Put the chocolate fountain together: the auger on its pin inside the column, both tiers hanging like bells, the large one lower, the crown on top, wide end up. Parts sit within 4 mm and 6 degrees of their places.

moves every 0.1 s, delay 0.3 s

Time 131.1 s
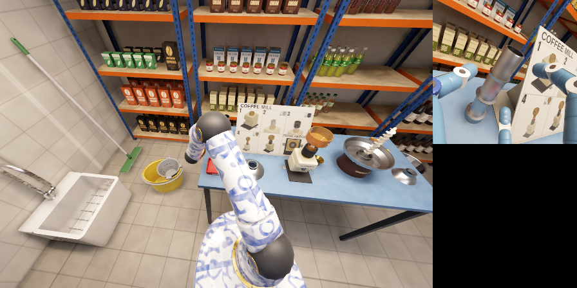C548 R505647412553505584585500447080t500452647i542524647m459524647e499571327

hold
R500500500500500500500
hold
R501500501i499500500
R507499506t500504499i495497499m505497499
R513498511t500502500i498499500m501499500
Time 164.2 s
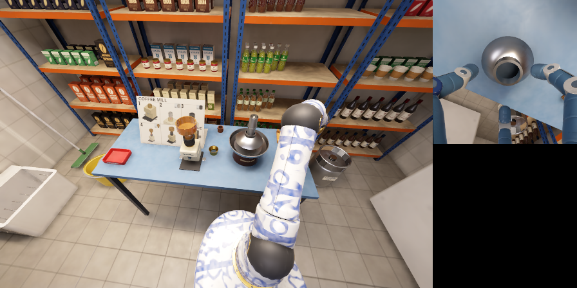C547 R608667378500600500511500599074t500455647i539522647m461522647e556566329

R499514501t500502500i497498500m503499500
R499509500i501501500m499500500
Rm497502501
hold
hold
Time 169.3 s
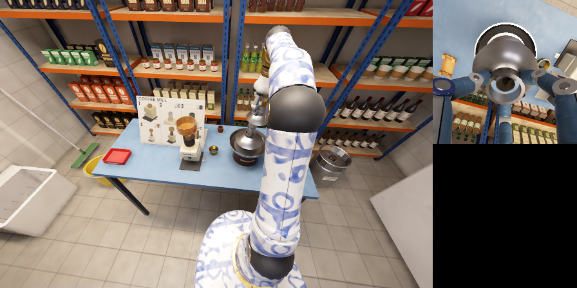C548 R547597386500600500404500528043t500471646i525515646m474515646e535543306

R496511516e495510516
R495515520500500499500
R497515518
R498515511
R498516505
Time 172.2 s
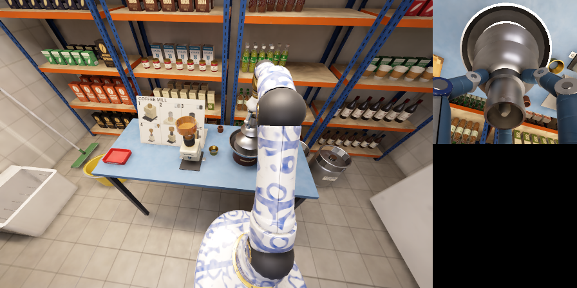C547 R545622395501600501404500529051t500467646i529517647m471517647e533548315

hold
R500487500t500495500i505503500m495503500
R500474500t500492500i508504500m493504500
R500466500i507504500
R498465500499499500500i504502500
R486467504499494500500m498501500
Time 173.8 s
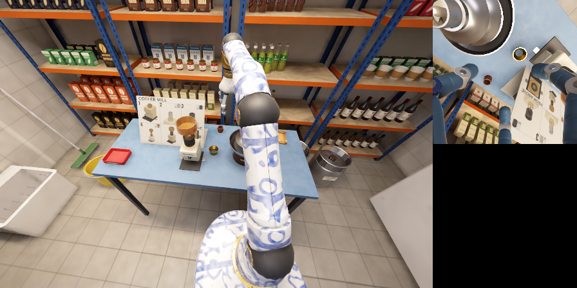C548 R512605401501600500400501490077t500453646i540523647m460524647e523555322

R488555501
R491555500501498501500e492507505
R492555500
R492554500501498500500
R494555500
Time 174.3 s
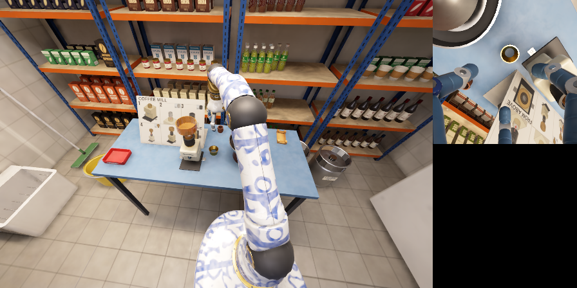C547 R500632402501600499402501480078t500453646i541523647m460524647e518558325

R495552500
R495547500500499501500
R496536500
R498525500
R499512500501500500500
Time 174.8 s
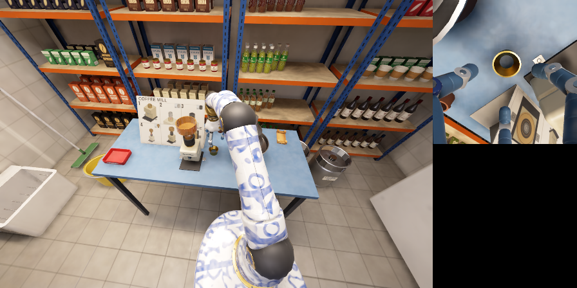C547 R497661402501600499403501478078t500453646i541523647m460524647e514566330

hold
hold
hold
hold
hold
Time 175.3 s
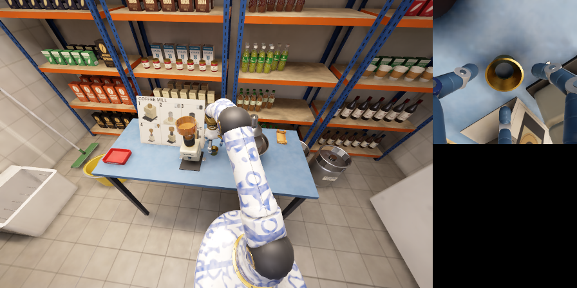C548 R495672402500600499403500477078t500453646i541523647m460524647e513571333

R501508499t500501500i499500500m501499500
R501515498t500505499i493496499m507496499
R501519499t500502500i498499500m502499500
R501518499t500504500i495497500m505497500
R501517499t500500501i501500500m499500500
R500513500
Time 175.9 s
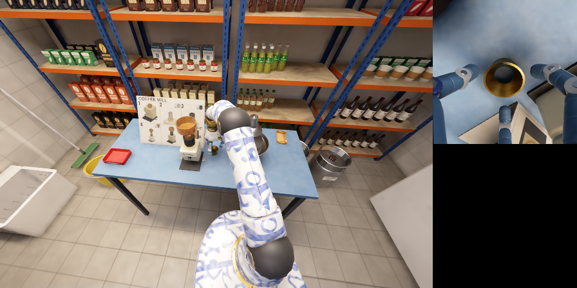C548 R495676402500600499403500477071t500456646i537522646m463522646e513572334

R500508500i501501500m499501500
hold
hold
hold
hold
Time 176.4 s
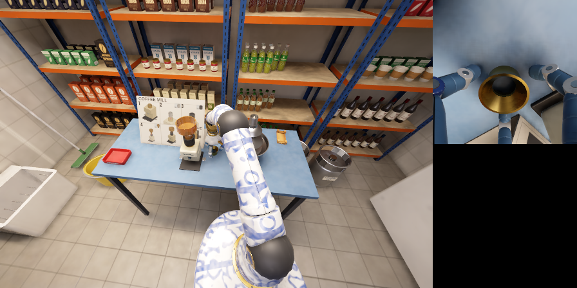C548 R496683402500600499403500477070t500457647i537521646m463521647e513576336

Rt500503500i498499500m502498500
Rt500505500i496497500m504497500
Rt500506500
Rt500506500i496498500m504498500
Rt500506500i496498500m504498500
Rt500506500i496498500m504498500
Rt500506500i496498500m504498500
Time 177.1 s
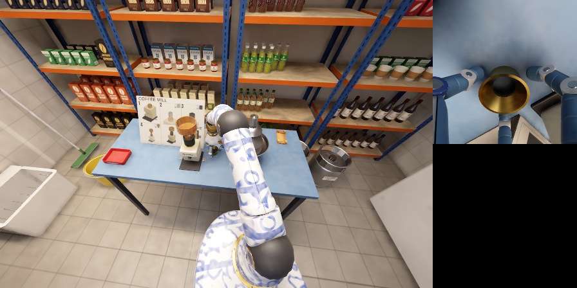C547 R496683402500600500403500477061t500462647i534519646m466519647e513576336

Rt500506500i496498500m504498500
Rt500506499i496498500m504498500
Rt500506499i496498500m504497500
Rt500501500i496498500m500499500
Rt500506498i493496498m508495497
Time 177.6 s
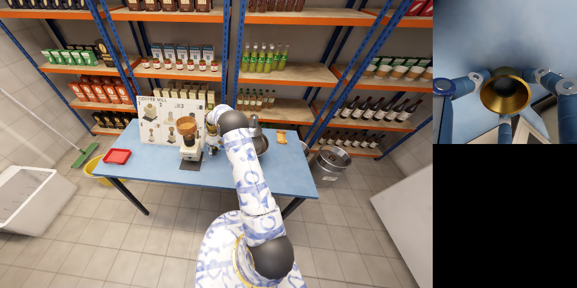C547 R496683402500600500403500477047t500471647i528517646m472516647e513576336

Rt500512495i486491494m516491493
Rt500518493i480488491m522488490
hold
Rm520488491
Ri480489491
hold
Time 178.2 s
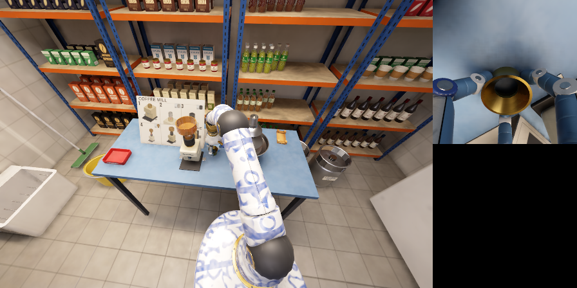C548 R496683402500600499403500477042t500474646i526515646m474516646e513576336

hold
R500487500
R500474500
R501462500500498500500
R501455500500496500500
R502450500500495500500e503478486
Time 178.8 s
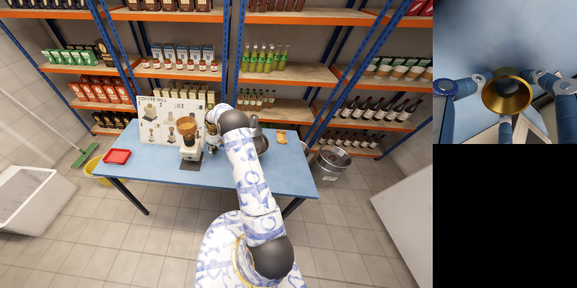C548 R496680402500600500403500477042t500474646i526515646m474516646e513575336

R504447500500493500500e504480486
R506447501500490500500
R509447501499489500500
R515448501499487500500
R519450501499485500500
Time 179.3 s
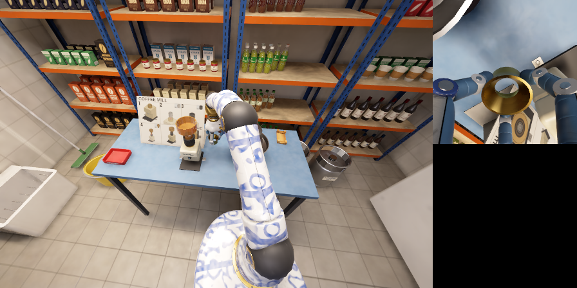C547 R497655402500600500405500468042t500474646i526515646m474516646e515564329

R524453501500485500500
R528456500500486500500
R532457499499490499500
R534458499499494499500
R535460498500498500500
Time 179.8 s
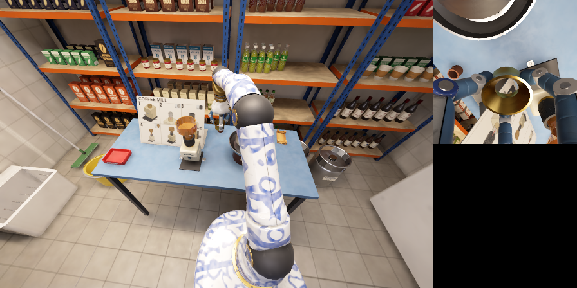C548 R506628402500600501417500445042t500474646i526515646m474516646e522556323

R537462496500501500500
R538468495500504500500
R537477496499505500500t500515494i479490491m519487492
R530488497499505500500
R521497498500503499500
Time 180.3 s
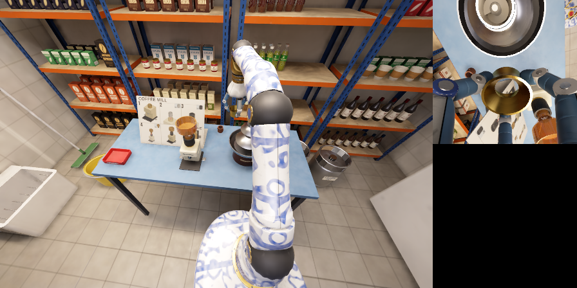C547 R525607401500600501420500440042t500474646i526515646m474516646e530552320

R511500498500502499500
Ri481489491m521488491
hold
hold
R508502496
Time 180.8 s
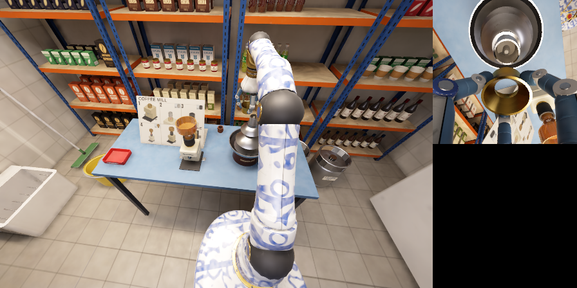C547 R537603400500600500417500445042t500474646i525516646m473515646e535551319

R516503492
R519504490500500501500
R517504491i481488491m522489491
R512505494
R507505496
R502505498
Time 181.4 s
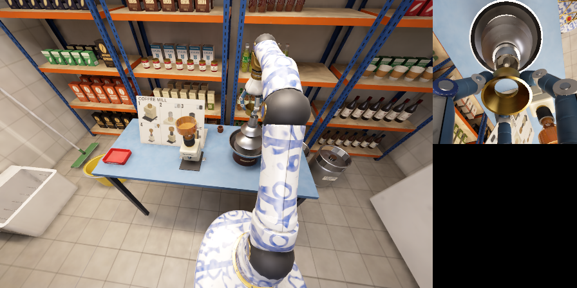C547 R542604397500600500417500445042t500474646i525516646m473515646e537549316

R501506500
R500507500
R500507500
R500506500
R500506500
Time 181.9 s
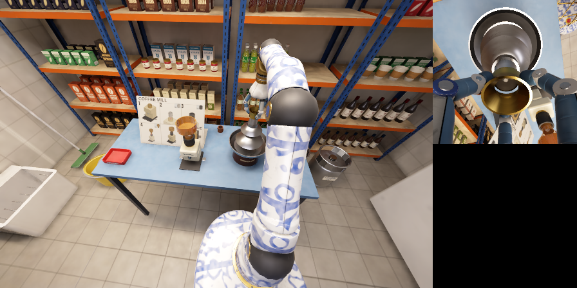C547 R545607395500600500417500445041t500474646i525515646m473516646e538548314

hold
hold
Rt500511496i485492494m516491494
Rt500504499i495497499m506497499
Rt500499500i501500500m499500500
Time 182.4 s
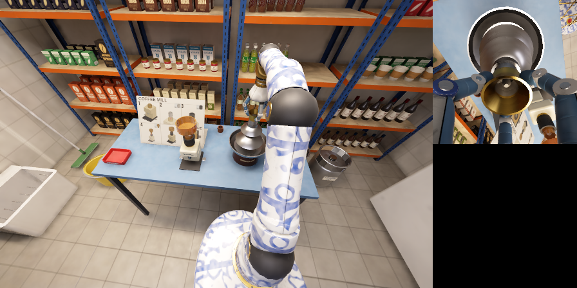C547 R545610395500600500417500445041t500474646i525515646m474516646e538548314

R500501500t500499500i501500500m499501500
R500501500t500498500i501501500m499501500
Rt500498500i501501500m498501500
Rt500493500i505503500m495502500
Rt500487500i510506500m490505500
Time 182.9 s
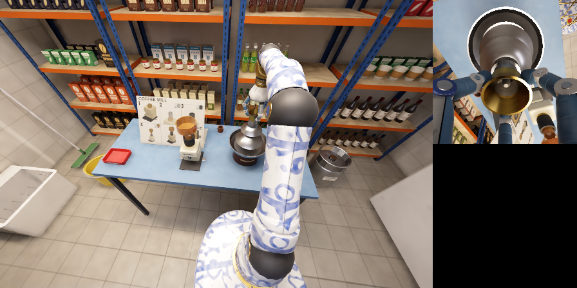C547 R545610395500600500417500445046t500472647i527516646m472517647e538548314

Rt500487500i510505500m491505500
Ri506503500m495503500
Rt500496500
hold
hold
hold
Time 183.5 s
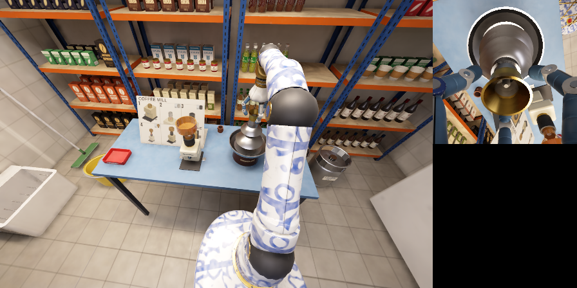C547 R545611395500600500417500445070t500458647i537522646m462522647e538548314

R500487500
R501474499
R505467495
R512467490
R522472482
R531479475
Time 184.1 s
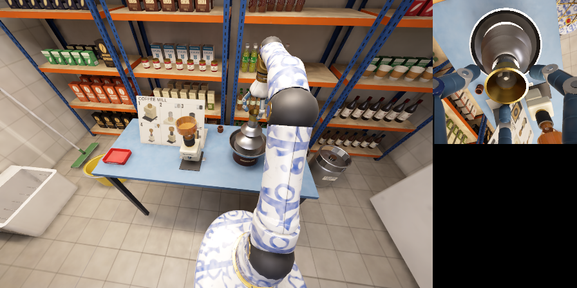C547 R546604395500600500417500445071t500456647i537522646m462522647e538548314

R534484472
R532487474
R525491480499500500500
R518494486
R509497493
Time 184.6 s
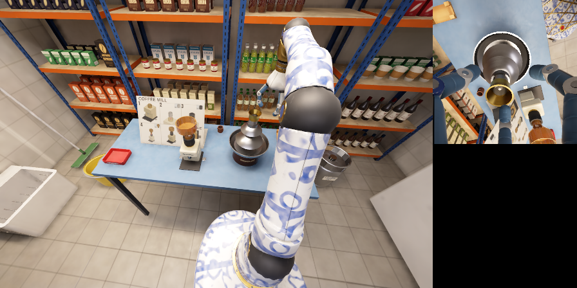C547 R559591384499600501417500445071t500456647i537522646m462522647e542543307

hold
hold
hold
hold
hold
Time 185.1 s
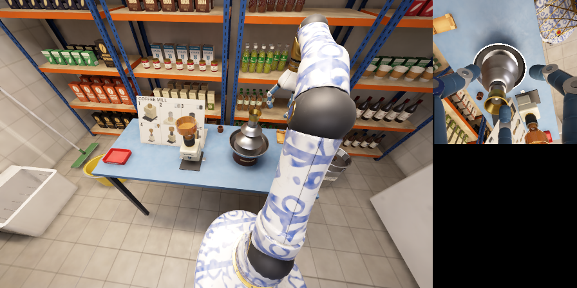C547 R566589379499600500417500445071t500456647i537522646m462522647e544541302

hold
hold
hold
hold
hold
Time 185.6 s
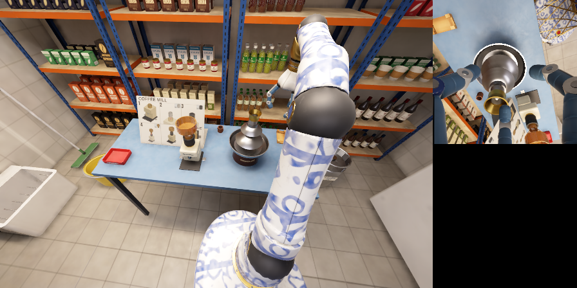C547 R565589379500600500417500445071t500456647i537522646m462522647e544541302

hold
hold
hold
hold
hold
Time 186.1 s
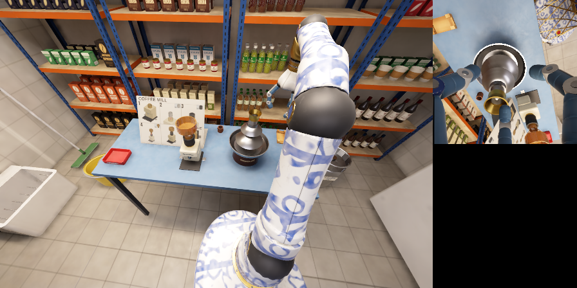C547 R565589379500600500417500445071t500456647i537522646m462522647e544541302

done
